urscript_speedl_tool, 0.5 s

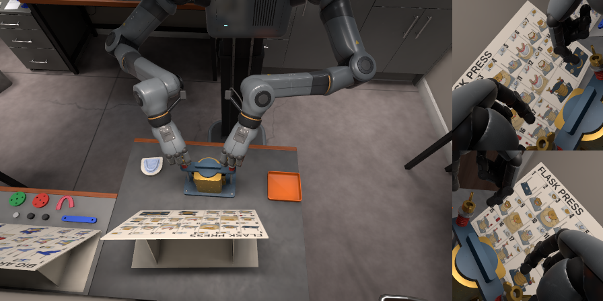R -145 712 392, 1 100 1, 43 0 -90, 25, tips 17 18 124, 26 75 125, 6 44 75, -13 41 67. L 20 702 382, 0 100 0, 48 0 88, 26, tips 17 -17 123, 26 -75 125, 6 -44 75, -13 -40 67. Base. Camera 926, 0 86 50, 100 0 0

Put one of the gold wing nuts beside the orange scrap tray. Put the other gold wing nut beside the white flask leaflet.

speedl(in_tool([0.000, 0.000, 0.026, 0.00, 0.00, 0.00]), a=5) # right
rq_move(214) # right
set_thumb([0.000, 0.012, 0.000]) # right
set_index([-0.002, -0.014, 0.000]) # right
set_middle([0.000, 0.000, 0.000]) # right
set_ring([0.000, 0.000, 0.000]) # right
speedl(in_tool([0.000, 0.001, 0.050, 0.00, -0.01, -0.12]), a=5) # left
rq_move(216) # left
set_thumb([0.000, -0.013, 0.000]) # left
set_index([-0.002, 0.019, 0.000]) # left
set_middle([0.000, 0.000, 0.000]) # left
set_ring([0.000, 0.000, 0.000]) # left
set_base([0.000, 0.000, 0.000])
